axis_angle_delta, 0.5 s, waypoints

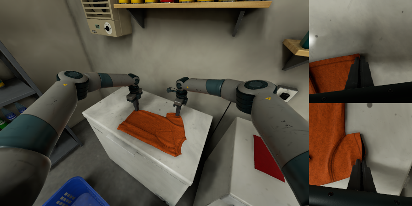R 742 -69 28, 0 0 -100, 94 -35 0, 3. L 760 250 18, 0 0 -100, 94 -34 0, 2. Base. Head 9 40. Camera 142 14 630, 75 11 -65, 15 -99 0

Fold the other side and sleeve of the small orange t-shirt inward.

right position: -2.7 1.1 5.3; rotation: -0.21 0.97 0.12 0.4; gripper: 0.1
left position: -0.8 0.3 2.1; rotation: -0.40 0.80 -0.44 0.1; gripper: 0.0
base: 0.0 0.0 0.0
head: 0.1 0.0
